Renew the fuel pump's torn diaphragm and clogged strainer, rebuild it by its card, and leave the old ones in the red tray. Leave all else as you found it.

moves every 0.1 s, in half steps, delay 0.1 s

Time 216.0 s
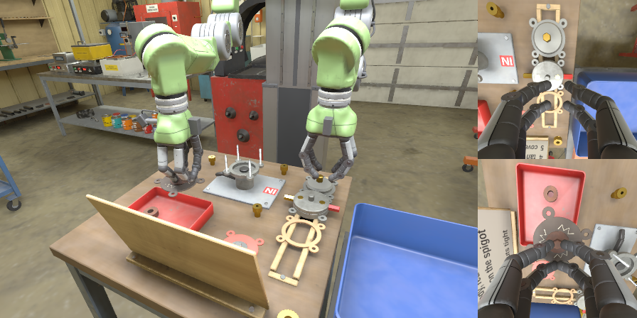C528 R466579371500600501517499598008t519488646i518512646m482505643r482495643e481515447 L545578373500600500589500455019t519518646i518483647m482482647r482518647e573540441

R484562496499464501500
R494548500499484501500
R500530503
R500512503497500500500
hold
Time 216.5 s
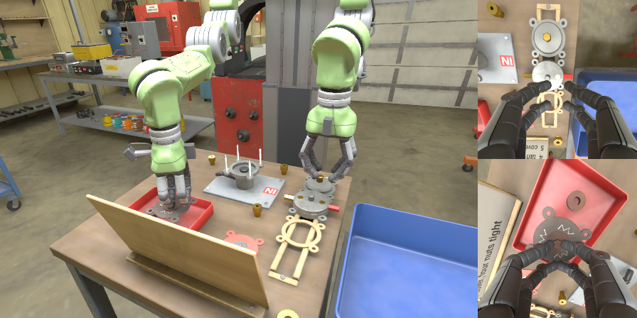C528 R463591370500600501494499600008t519488646i518512646m482505643r482495643e479517445 L545578373500600500589500455019t519518646i518483647m482482647r482518647e573540441

Re498484493
hold
hold
hold
R501510501
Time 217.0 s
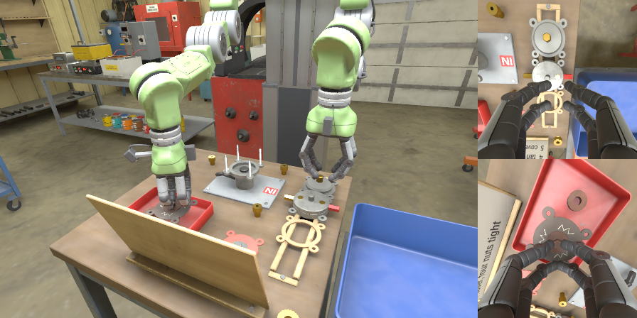C528 R463591370500600500494500600008t519488646i518512646m482505643r482495643e479516445 L545578373500600500589500455019t519518646i518483647m482482647r482518647e573540441

R503524503
R503538503
R501544501
R499538501
R500524503
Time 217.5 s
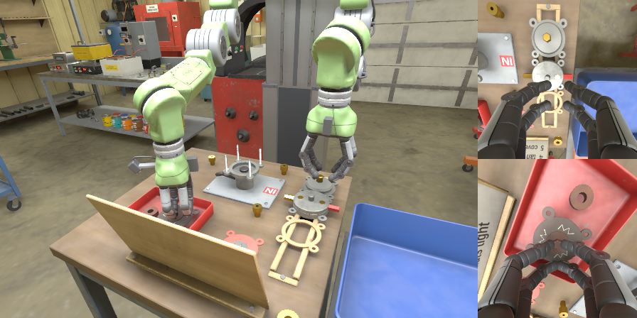C528 R463599370500600500494500600008t519488646i518512646m482505643r482495643e479518443 L545578373500600500589500455019t519518646i518483647m482482647r482518647e573540441

hold
R500500503
hold
hold
Rt500513494i500482492m500488494r500511494 L490502496500496500500
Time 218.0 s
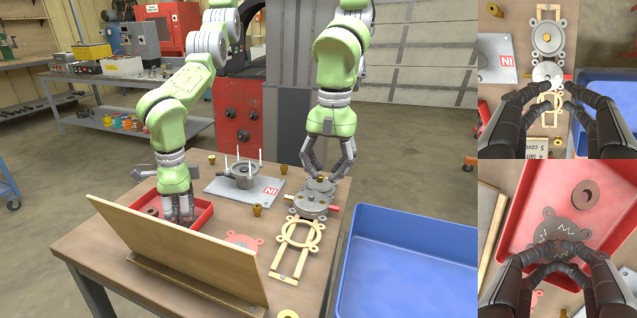C528 R463603370500600500494500600008t519488646i518512646m482505643r482495643e479519443 L545578373500600500589500455019t519518646i518483647m482482647r482518647e573540441

R500498503500502500500t500504498i500494498m500496498r500504498 L478508488500492500500
Rt500499500i500501500m500501500r500499500 L460516479500486500500
Rt500499500i500501500m500501500r500499500 L441522469500480500500
Rt500498500i500501500m500502500r500498500 L424528459500476500500e459494448
R499496501500498500500t500498500i500502500m500502500r500498500 L415534453499472501500e451488444
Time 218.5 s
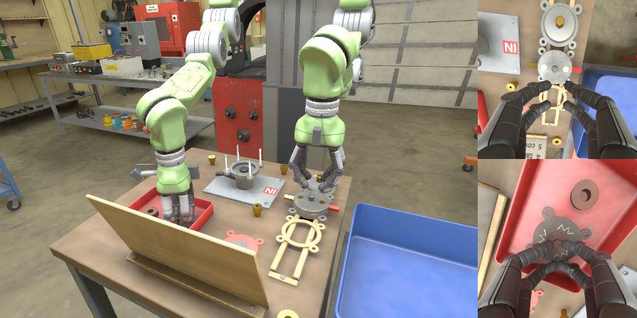C528 R463603370500600500495500600012t519487646i518515646m482507643r482493644e479519443 L536581368500600500594500465019t519518646i518483647m482482647r482518647e569541434

R500484503t500497500m500502500r500498500e498486496 L411534452499470501500
R502472504t500498500m500502500r500498500e500482500 L409534451497468500500e469490466
R500456508m500505501r500495501 L408532449496468502500
R501448520500498500500t500499500i500501500m500506502r500494502 L411534452499470501500
R499456545500492500500m500506502r500494502 L419528458499474501500
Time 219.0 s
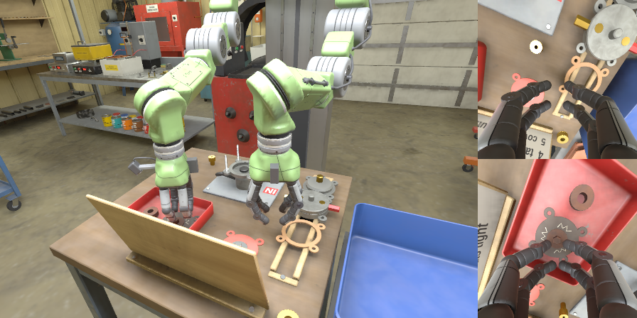C528 R463596370500600499494501600017t519484646i518516646m482511644r482489644e480517446 L510592352501600501600499495019t519518646i518483647m482482647r482518647e550533415

R498478578503484500500m500505502r500496502 L434524465497478503500
R496496603503480500500r500497501 L451516476497484503500
R494506618501478499500r500498501 L473508488497490503500
R494512623501478499500 L490502496497494503500
R496514622503478500500
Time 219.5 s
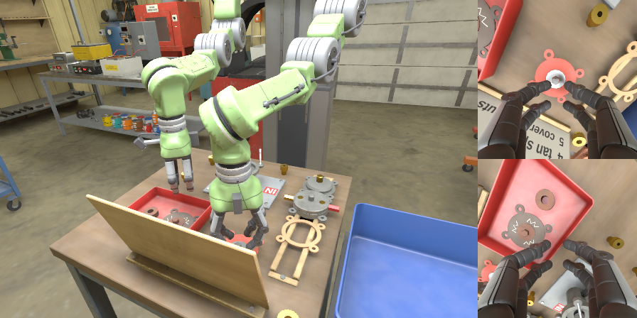C528 R461592394500600499478501598018t519483646i518517646m482517646r482483646e483524472 L496598345500600500599500511019t519518646i518483647m482482647r482518647e542524406

R497514609503478500500
R495512594501482501500
R497510568501488501500
R499506542503492500500
R501502520
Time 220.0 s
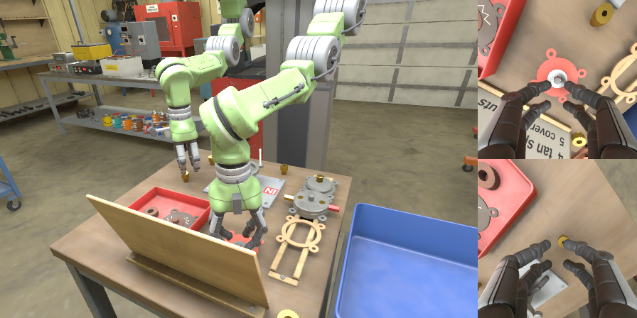C528 R460595417500600499463501593018t519483646i518517646m482517646r482483647e487526490 L496598345500600500599500511019t519518646i518483647m482482647r482518647e542524406

hold
R501500501
hold
hold
L500498503
Rt500494500i500506500m500506500r500494500 L500506503
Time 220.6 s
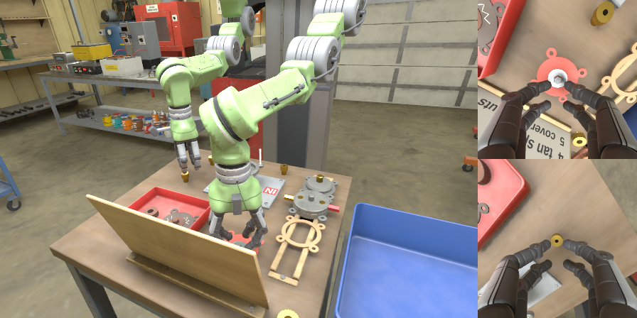C528 R459595420500600500462500592018t519483646i518517646m482517646r482483647e488526491 L496598344500600500599500511019t519518646i518483647m482482647r482518647e542524406

Rt500493500i500507500m500507500r500493500 L500520503
L501526501
L503524503
L503516503
hold
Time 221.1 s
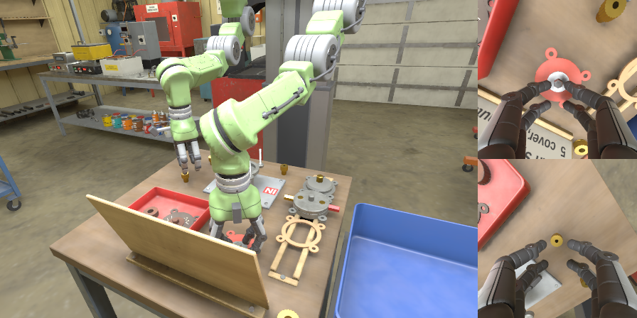C528 R459595420500600500462500592032t519476646i518524647m482523646r482476647e488526491 L496603345500600500599500511019t519518646i518483647m482482647r482518647e541523405

hold
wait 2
Lt500497500i500503500m500503500r500497500
L501498501500502500500t500495500i500505500m500505500r500495500
Li500505500
Lt500495500i500505500m500505500r500495500
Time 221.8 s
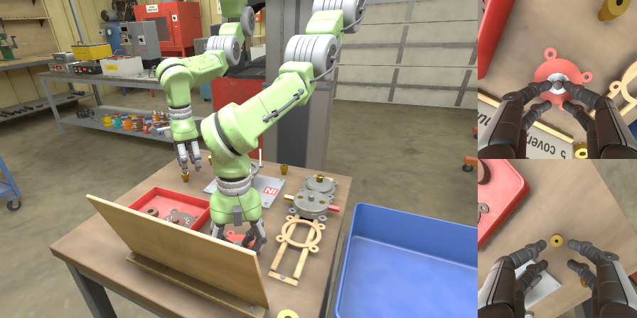C528 R459595420500600500462500592032t519476646i518524647m482524646r482476647e488526491 L496604344500600500599500511015t519515647i518485647m482484647r482516647e541523405

Lt500496499i500507498m500506498r500494498
L503496503500498500500t500490496i500516493m500514494r500486494
L503486503t500484492i500524487m500521489r500479489
L500470503
L502452504t500482492i500525488m500517491r500483491
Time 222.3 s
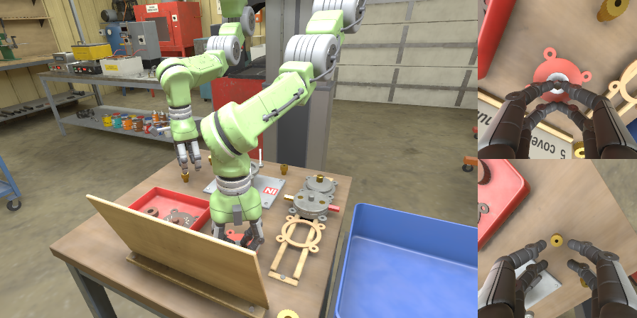C528 R459595420500600500462500592032t519476646i518524647m482524646r482476647e488526491 L496602344500600500599500511008t519512646i518488646m482495644r482505644e541524406

L503438508
L503430517
L502426524
L504426537501502499500
L505430554
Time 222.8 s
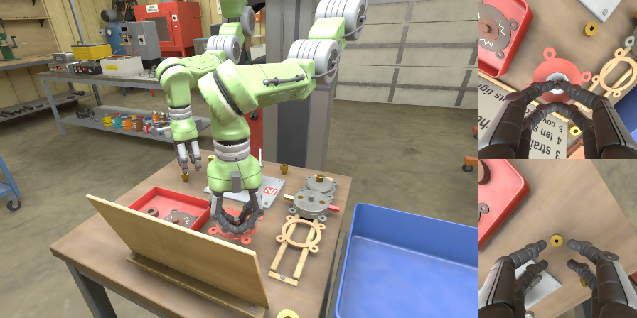C528 R459595420500600500462500592032t519476646i518524647m482524646r482476647e488526491 L496585348499600499599501511008t519512646i518488646m482495643r482505643e544527411

L507442575501502499500
L509456593t500484492i500524488m500515492r500485492
L511472609501502499500
L511484614501504499500
Re500502497 L511492617e535510571
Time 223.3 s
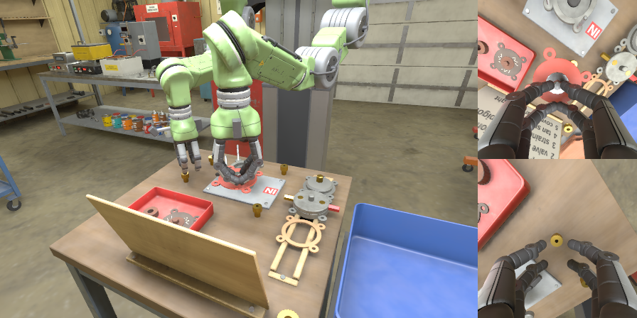C528 R459595420500600500462500592032t519476646i518524647m482524646r482476647e488526491 L498573368499600499600501509008t519512646i518488646m482495643r482505643e548532424

L511494617
L511496609501504499500
L510502594
L508508565
L504514537
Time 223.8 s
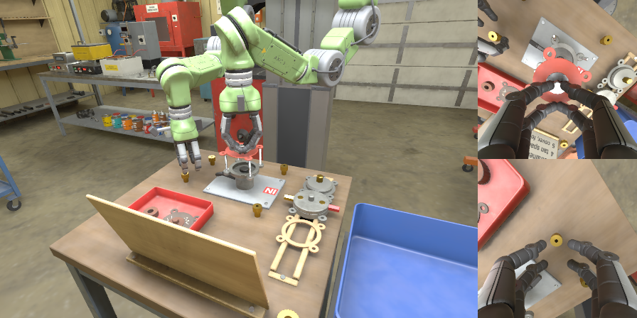C528 R459595420500600500462500592032t519476646i518524647m482524646r482476647e488526491 L500571399500600499600501506008t519512646i518488646m482495643r482505643e559536443

L502512515
L502504504503500500500
hold
hold
L501506501500502500500
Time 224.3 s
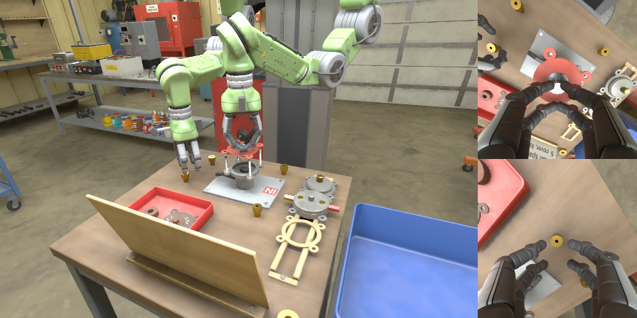C528 R459596420500600500462500592032t519476646i518524647m482524646r482476647e488526491 L500573402500600500600500507008t519512646i518488646m482495643r482505643e560537444

L501512501
L501516501
L501518501
L501526501
L501534501i500525488m500516492r500484492
